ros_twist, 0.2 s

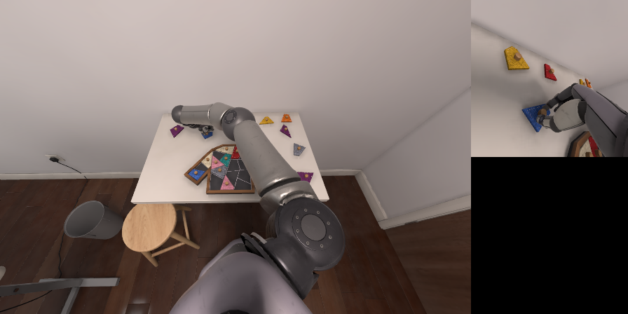R 619 -290 22, 0 0 -100, 3 -100 0, 4, tips 13 27 105, 13 50 106, 5 36 62, -8 34 55. Base. Head -40 55. Camera 106 -48 602, 43 -36 -82, -64 -77 0

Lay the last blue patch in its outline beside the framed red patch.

twist: {linear: {x: -0.003, y: -0.004, z: 0.081}, angular: {x: 0.00, y: 0.00, z: 0.04}}
gripper: {position: 0.000}
thumb: {thumb_x: 0.005, thumb_y: 0.008, thumb_z: -0.008}
index: {index_x: 0.002, index_y: -0.016, index_z: -0.011}
middle: {middle_x: 0.000, middle_y: -0.001, middle_z: -0.008}
ring: {ring_x: 0.000, ring_y: 0.000, ring_z: -0.011}
cmd_vel: {linear: {x: 0.000, y: 0.000}, angular: {z: 0.00}}
head: {pan: 0.00, tilt: 0.00}
